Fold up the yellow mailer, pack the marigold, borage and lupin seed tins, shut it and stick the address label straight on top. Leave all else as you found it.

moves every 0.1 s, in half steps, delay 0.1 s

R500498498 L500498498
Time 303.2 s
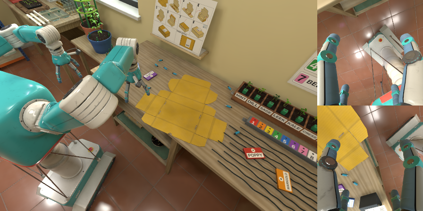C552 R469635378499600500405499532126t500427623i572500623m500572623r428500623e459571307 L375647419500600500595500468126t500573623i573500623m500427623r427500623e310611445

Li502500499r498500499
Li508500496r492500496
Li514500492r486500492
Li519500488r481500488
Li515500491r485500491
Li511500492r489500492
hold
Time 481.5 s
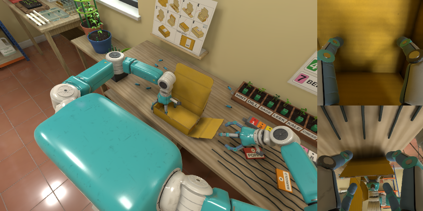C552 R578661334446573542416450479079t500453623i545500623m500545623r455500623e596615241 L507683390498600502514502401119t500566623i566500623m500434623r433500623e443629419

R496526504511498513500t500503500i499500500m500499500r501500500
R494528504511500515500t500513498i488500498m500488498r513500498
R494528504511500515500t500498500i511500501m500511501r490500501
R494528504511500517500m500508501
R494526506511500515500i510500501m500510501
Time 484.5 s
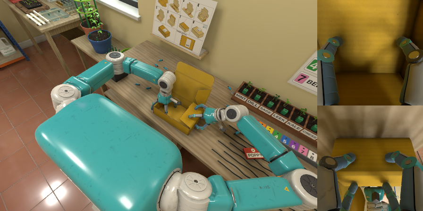C552 R548668363450578537413456477074t500457623i543500623m500544623r456500623e601623276 L507683390498600502515502401119t500566623i567500623m500434623r433500623e443629419

R499508512472500463500m500499500r501500500 Lr503500501
R502512510472500463500 Li498500501
R504514508474500467500m500498499e477474571
R504516504477500473500e479480555
R506520502483502479500e484492539 Li497500501m500500499
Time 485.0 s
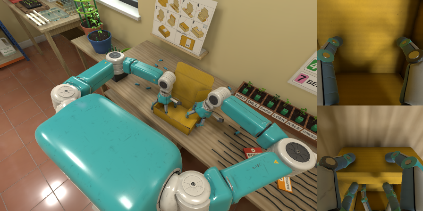C552 R548671366481597515403483485073t500457623i543500623m500544623r458500623e596615296 L507683390498600502515502401118t500566623i567500623m500435623r433500623e443629419

R506524498489502487500e489500526
R506526496492500492500r499500500e493506516 Lm500499500
R506526494 Lr503500500
R506524494
R506518496498500500500m500499500 Li496500501
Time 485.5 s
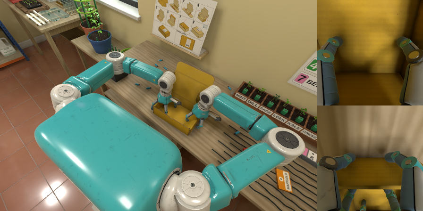C552 R549677365493600506401494486073t500457623i543500623m500544623r456500623e594615302 L507683390498600501515502401119t500566623i567500623m500433623r434500623e443629419

R504510498
hold
Rr502500500 Lm500501501r500500501
Rm500498500 Li495500501
Rr502500500
Rt500505500i495500500m500500501r500500501 Lm500502501
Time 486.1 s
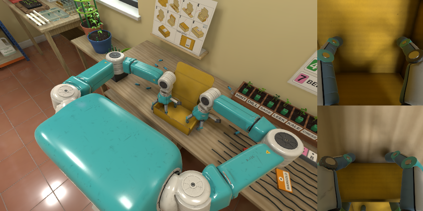C552 R550680365493600506401494486073t500457623i543500623m500544623r456500623e594617302 L507683390498600501515502401120t500566623i567500622m500433623r434500623e443629419

hold
R502498498t500505500r500500501 Lr501500500
Rt500505500i495500500r500500499 Li494500502m500502500
Rt500505500i495500500m500500499r500500499
Rt500505500i495500500
Rt500505500i495500500
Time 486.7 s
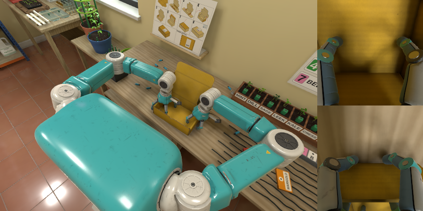C552 R550680364493600506401494486066t500464623i536500623m500545624r455500623e594617301 L507683390498600501515502401119t500566623i567500623m500434623r434500623e443629419

Rt500505500i495500500 Lr502500501
Rt500505500i495500500 Li493500502
Rt500505500i495500500
Rt500505500i495500500
Rt500505500i495500500 Li493500503
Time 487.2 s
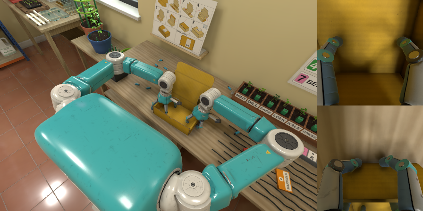C552 R550680364493600506401494486059t500472623i530500623m500545623r454500623e594617301 L507683390498600502515502401118t500566623i567500623m500435623r434500623e443629419

Rt500505500i495500500
Rt500505500i495500500
Rt500505500i495500500 Li492500502m500500501
Rt500499500i495500500
Rt500501500i499500500
Rt500513494i484500492m500480497r520500497 Lm500501500
